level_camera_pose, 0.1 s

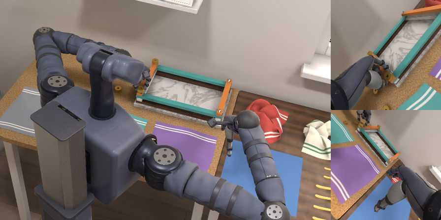R 310 1213 1144, 0 100 0, -4 0 100, 96, tips 15 -12 123, 21 106 124, 4 106 125, -13 107 122, -28 104 102. L 2 1274 1462, 0 100 0, -59 0 -81, 2, tips 3 -36 123, 26 -62 125, 6 -44 70, -10 -42 62, -22 -40 56. Base. Camera 2144, 5 69 72, 100 -8 0
R577803536500600500496500600096t500500500i500500500m500500500r500500500l500500500 L500819616500600500441500419002t500500500i500500500m500500500r500500500l500500500 B500500500

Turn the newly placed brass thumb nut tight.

L500819615500600500441500419000t498501501i503502500m500500499l501500499
